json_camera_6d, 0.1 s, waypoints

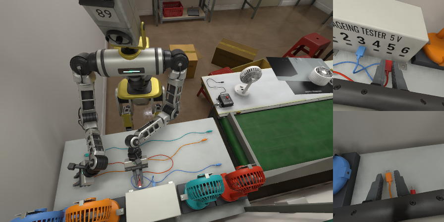R -450 349 755, -72 56 40, -33 -79 52, 27. L -137 355 757, 14 99 9, -98 15 -12, 16. Base. Camera 885, 2 -55 -83
{"right": {"position": [-0.450, 0.349, 0.755], "rotation": [-0.607, -0.243, -0.757, -0.327, -0.791, 0.516], "gripper": 0.027}, "left": {"position": [-0.137, 0.355, 0.757], "rotation": [0.136, 0.072, -0.988, -0.981, 0.148, -0.124], "gripper": 0.016}, "base": [0.000, 0.000, 0.000]}

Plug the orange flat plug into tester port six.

{"right": {"position": [-0.450, 0.349, 0.755], "rotation": [-0.606, -0.242, -0.758, -0.329, -0.791, 0.516], "gripper": 0.027}, "left": {"position": [-0.136, 0.357, 0.758], "rotation": [0.139, 0.071, -0.988, -0.981, 0.147, -0.128], "gripper": 0.000}, "base": [-0.001, 0.000, 0.000]}
